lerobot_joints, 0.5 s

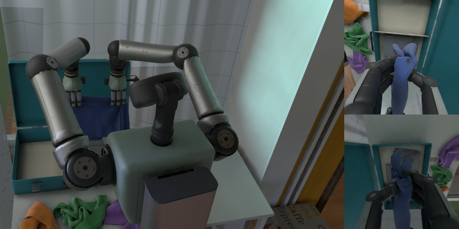R joints 125 1 -124 71 -71 43 -18, 604 -27 355, 0 -1 -100, -100 9 0, 4, tips 0 -7 142, 23 8 145, 0 14 146, -23 8 145. L joints 127 14 -131 74 -70 43 -43, 631 160 360, 0 -2 -100, 99 -14 0, 5, tips 0 8 142, 23 -8 145, 0 -15 147, -23 -8 145. Torso joints 775. Base. Camera -696 394 1320, 71 -39 -59, -39 -91 13
{"right_j1.pos": 124.7, "right_j2.pos": 0.9, "right_j3.pos": -124.1, "right_j4.pos": 70.8, "right_j5.pos": -70.9, "right_j6.pos": 43.2, "right_j7.pos": -18.3, "right_grip.pos": 3, "right_thumb_x.pos": 0.0, "right_thumb_y.pos": -7.1, "right_thumb_z.pos": 142.1, "right_index_x.pos": 23.0, "right_index_y.pos": 7.7, "right_index_z.pos": 144.7, "right_middle_x.pos": 0.0, "right_middle_y.pos": 14.2, "right_middle_z.pos": 145.9, "right_ring_x.pos": -23.0, "right_ring_y.pos": 8.5, "right_ring_z.pos": 145.2, "left_j1.pos": 126.9, "left_j2.pos": 14.0, "left_j3.pos": -131.0, "left_j4.pos": 74.0, "left_j5.pos": -70.0, "left_j6.pos": 42.6, "left_j7.pos": -43.2, "left_grip.pos": 4, "left_thumb_x.pos": 0.0, "left_thumb_y.pos": 7.8, "left_thumb_z.pos": 142.5, "left_index_x.pos": 23.0, "left_index_y.pos": -7.8, "left_index_z.pos": 144.8, "left_middle_x.pos": 0.0, "left_middle_y.pos": -14.5, "left_middle_z.pos": 147.0, "left_ring_x.pos": -23.0, "left_ring_y.pos": -8.4, "left_ring_z.pos": 145.1, "t1.pos": 774.9, "forward.pos": 0.0, "left.pos": 0.0, "turn_left.pos": 0.0}

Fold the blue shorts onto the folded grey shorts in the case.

{"right_j1.pos": 124.7, "right_j2.pos": 1.0, "right_j3.pos": -124.1, "right_j4.pos": 70.9, "right_j5.pos": -71.0, "right_j6.pos": 43.2, "right_j7.pos": -18.2, "right_grip.pos": 0, "right_thumb_x.pos": 0.0, "right_thumb_y.pos": 12.6, "right_thumb_z.pos": 130.9, "right_index_x.pos": 23.0, "right_index_y.pos": -1.5, "right_index_z.pos": 140.8, "right_middle_x.pos": 0.0, "right_middle_y.pos": -0.9, "right_middle_z.pos": 139.9, "right_ring_x.pos": -23.0, "right_ring_y.pos": -2.4, "right_ring_z.pos": 140.3, "left_j1.pos": 127.0, "left_j2.pos": 14.0, "left_j3.pos": -130.9, "left_j4.pos": 74.0, "left_j5.pos": -70.0, "left_j6.pos": 42.6, "left_j7.pos": -43.2, "left_grip.pos": 0, "left_thumb_x.pos": 0.0, "left_thumb_y.pos": -13.0, "left_thumb_z.pos": 130.3, "left_index_x.pos": 23.0, "left_index_y.pos": 1.1, "left_index_z.pos": 140.4, "left_middle_x.pos": 0.0, "left_middle_y.pos": 1.7, "left_middle_z.pos": 140.1, "left_ring_x.pos": -23.0, "left_ring_y.pos": 1.9, "left_ring_z.pos": 139.9, "t1.pos": 775.0, "forward.pos": 0.0, "left.pos": 0.0, "turn_left.pos": 0.0}
